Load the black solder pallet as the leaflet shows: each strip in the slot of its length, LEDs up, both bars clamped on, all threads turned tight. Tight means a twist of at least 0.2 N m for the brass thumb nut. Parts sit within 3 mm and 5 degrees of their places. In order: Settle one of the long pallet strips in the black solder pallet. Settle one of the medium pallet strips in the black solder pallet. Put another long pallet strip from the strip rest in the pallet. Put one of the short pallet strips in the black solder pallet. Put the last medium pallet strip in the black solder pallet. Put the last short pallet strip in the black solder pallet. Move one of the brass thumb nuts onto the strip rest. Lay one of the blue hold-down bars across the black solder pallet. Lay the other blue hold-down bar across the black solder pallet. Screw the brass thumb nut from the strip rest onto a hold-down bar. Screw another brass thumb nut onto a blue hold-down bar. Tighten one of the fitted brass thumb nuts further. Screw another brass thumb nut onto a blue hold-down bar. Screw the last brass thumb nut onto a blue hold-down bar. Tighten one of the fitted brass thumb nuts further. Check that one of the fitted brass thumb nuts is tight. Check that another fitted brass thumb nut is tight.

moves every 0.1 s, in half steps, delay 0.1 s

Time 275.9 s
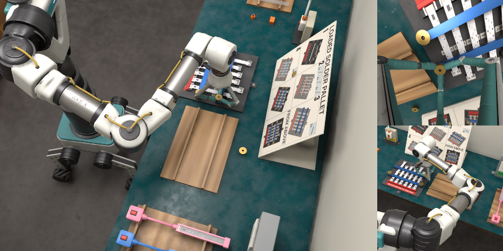C563 R515810434500600500598500520019t500484666i513508666m487509666e447746373

R497496503500656500500e498526510
R497496503497656499500
R497496503499654498500
R497496503499654498500
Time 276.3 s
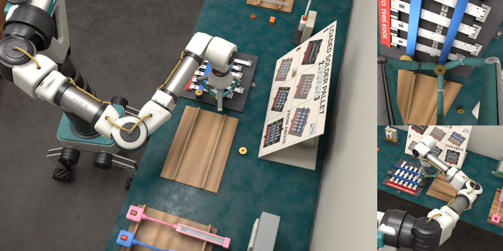C563 R514810434499600500580501440019t500484666i513508666m487509666e446750374

R497496503500654500500e495528513
R497496503500654500500
R497496503498648501500
R497498503498608501500
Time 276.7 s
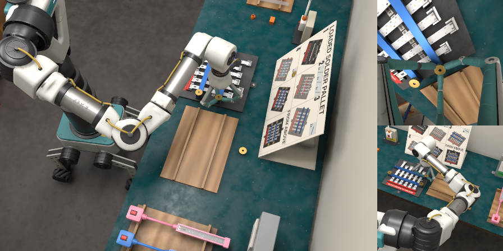C563 R514810434500600501508501400019t500484666i513508666m487509666e445755376

Rm511488493
R499496503499528498500
R499496503499510498500
hold
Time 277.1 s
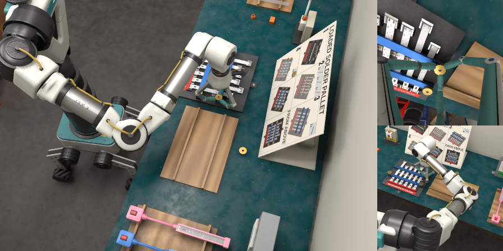C563 R514810434499600500462500407019t500484666i514508666m487508666e444758378

hold
Rt500510495i491492494m509491494
Rt500503498i497497498m503497498
Rt500499500i500500501m500500501
Rt500499500i501500500m499500500
Rt500499500i501500500m499500500
Rt500498499i502501499m498501499
Rt500494500i505503500m494503500
